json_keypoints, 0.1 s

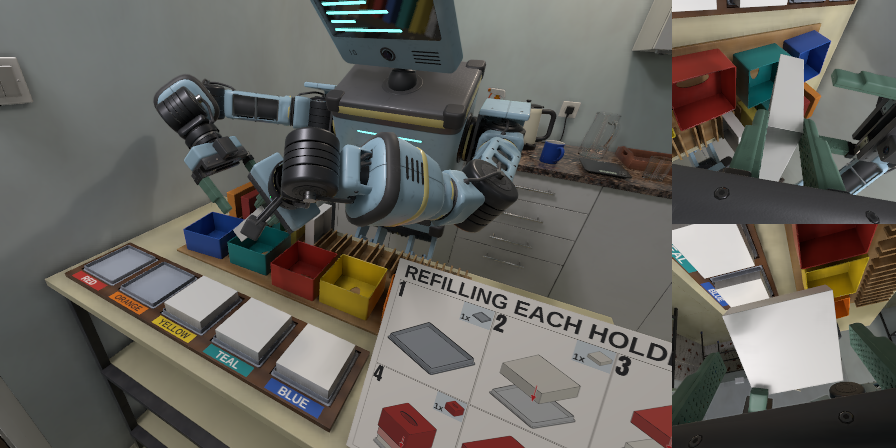R 501 -174 1064, 0 71 -71, -100 0 0, 110. L 549 -81 1076, -38 -66 -65, 0 -70 71, 28. Base. Camera 948 252 1339, -78 -38 -49, -47 88 5
{"right": {"points": [500.9, -258.9, 1148.1, 565.7, -173.7, 1063.4, 435.7, -173.9, 1063.6]}, "left": {"points": [594.1, -1.4, 1153.6, 548.6, -97.4, 1092.9, 548.7, -64.0, 1058.8]}, "base": [0.0, 0.0, 0.000]}

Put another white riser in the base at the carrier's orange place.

{"right": {"points": [504.2, -256.6, 1144.2, 566.4, -170.4, 1058.6, 436.5, -172.8, 1060.4]}, "left": {"points": [593.9, -1.4, 1153.6, 548.4, -95.7, 1091.2, 548.5, -65.7, 1060.6]}, "base": [-0.2, -0.1, 0.000]}
